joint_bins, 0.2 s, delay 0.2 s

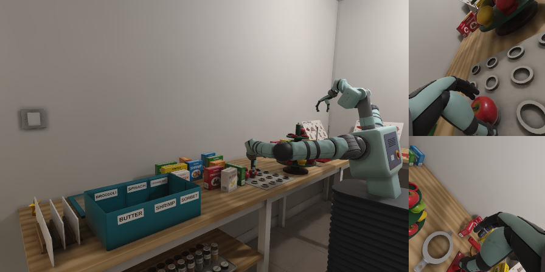R joints 127 94 -60 105 143 -124 86, 455 -299 413, 0 0 -100, 100 0 0, 51, tips 12 7 104, 18 71 105, 4 71 105. L joints 69 75 -56 89 121 -61 -13, 595 286 45, 0 0 -100, -62 79 0, 62, tips 13 -2 105, 18 -76 106, 3 -76 106. Torso joints 155. Base. Camera -306 1463 479, 75 -64 -15, -65 -76 1

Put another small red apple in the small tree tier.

128 128 128 128 128 128 128 163 128 128 128 128 128 128 128 128 128 128 128 128 128 128 128 128 151 128 126 128 128 131 128 128 131 128 128 128 128 128
